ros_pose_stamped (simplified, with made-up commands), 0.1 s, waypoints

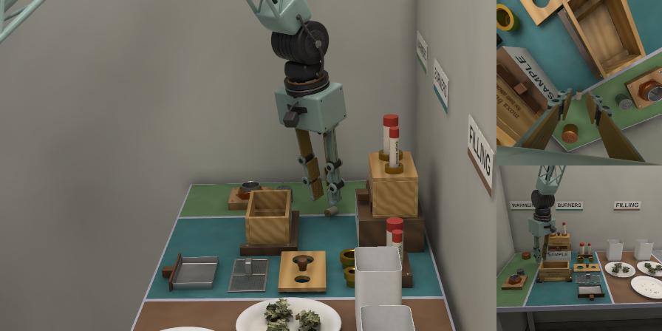R 665 -635 65, 14 -12 -98, 64 77 0, 38. Camera -986 -636 706, 94 9 -33, 8 -100 -5
pose: {position: {x: 0.6649, y: -0.6350, z: 0.0653}, orientation: {x: 0.341, y: 0.936, z: -0.033, w: 0.086}}
gripper: {position: 0.0375}

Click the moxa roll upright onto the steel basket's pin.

pose: {position: {x: 0.6655, y: -0.6365, z: 0.0332}, orientation: {x: 0.333, y: 0.942, z: -0.015, w: 0.040}}
